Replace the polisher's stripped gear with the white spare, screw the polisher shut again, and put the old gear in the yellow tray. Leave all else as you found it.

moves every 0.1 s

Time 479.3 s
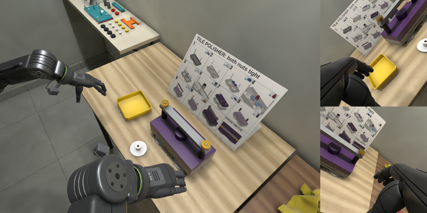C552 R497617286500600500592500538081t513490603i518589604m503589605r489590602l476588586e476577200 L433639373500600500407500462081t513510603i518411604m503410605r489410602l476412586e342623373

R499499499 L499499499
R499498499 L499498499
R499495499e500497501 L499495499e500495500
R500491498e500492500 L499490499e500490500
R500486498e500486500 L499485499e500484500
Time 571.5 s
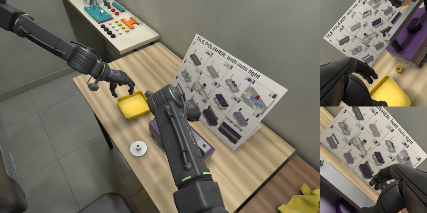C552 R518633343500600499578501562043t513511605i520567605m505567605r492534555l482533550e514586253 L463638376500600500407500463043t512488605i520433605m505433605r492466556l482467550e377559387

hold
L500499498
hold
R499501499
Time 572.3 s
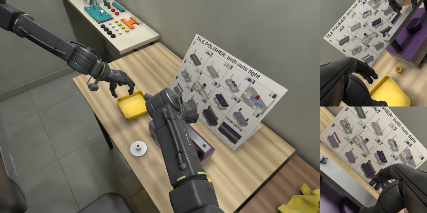C552 R517638344500600500579500562043t513511605i520567605m505567605r492534555l482533550e512588254 L463638376500600500407500463043t512488605i520433605m505433605r492466556l482467550e377559387

R499515498
R500508498
hold
hold
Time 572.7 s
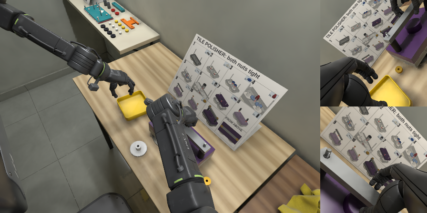C552 R517642343500600500579500562043t513511605i520567605m505567605r492534555l482533550e511589253 L463638376500600500407500463043t512488605i520433605m505433605r492466556l482467550e377559387

hold
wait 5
Rt500505500i500495500m500495500
hold
Rt500505500i500495500m500495500
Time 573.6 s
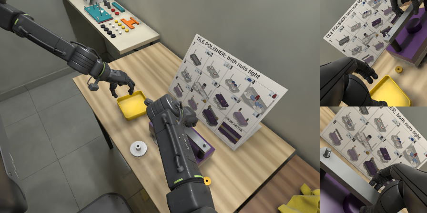C552 R517643343500600500579500562036t513514605i520563605m505563605r492534555l482533550e511589253 L463638376500600500407500463043t512488605i520433605m505433605r492466556l482467550e377559387

Rt499505500i500495500m500495500
Rt499505500i500495500m500495500
Rt500505500i500496500m500495500
R500500498t500505500i500501500m501500500
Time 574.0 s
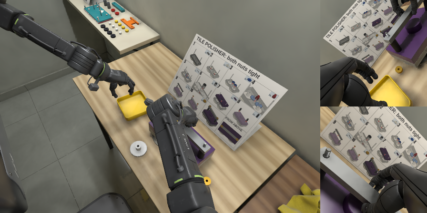C552 R517642343500600500579500562027t512520605i520559605m505559606r492534555l482533550e511589253 L463638376500600500407500463043t512488605i520433605m505433605r492466556l482467550e377559387

R500500498t500505500i500501500
R500499498t500505499i499497500m500497499
Rt501511497i499492499m499492498r500500498l500501498
R500494499t502518494i499489497m499488496l501500498
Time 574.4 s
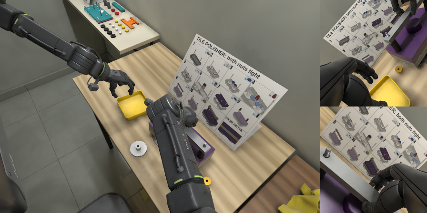C552 R517642343500600500579500562025t513522605i520559606m505559605r492534555l482533550e511589253 L463638376500600500407500463043t512488605i520433605m505433605r492466556l482467550e377559387

R500485499t502519494i499489497r500500497l501500498
R500474498t502520493i499489497m500489496l501500498
R500466498r500500498l500500498e511490502
R500469498r500500498l500500498
